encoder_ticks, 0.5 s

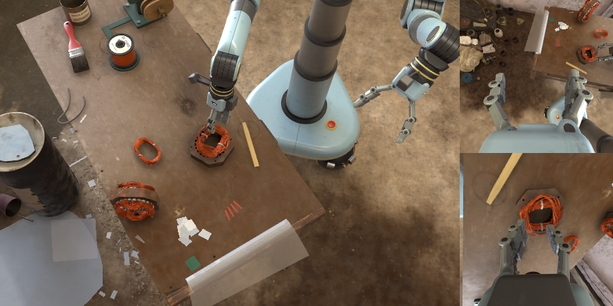R joints 11 1 80 -3 -79 -71, 482 -260 96, 21 -6 -98, 92 -32 22, 40. L joints 19 -2 113 20 -97 153, 541 146 373, 53 -37 -76, -58 -82 0, 104. Torso joints 572. Camera 1181 -66 1377, -43 -9 -90, -24 97 1
2175,2056,2963,2017,1151,1240,40,2268,2022,3330,2274,949,3791,104,572

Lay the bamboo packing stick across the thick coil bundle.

2171,2053,2982,2019,1139,1263,40,2268,2022,3330,2274,949,3791,104,572
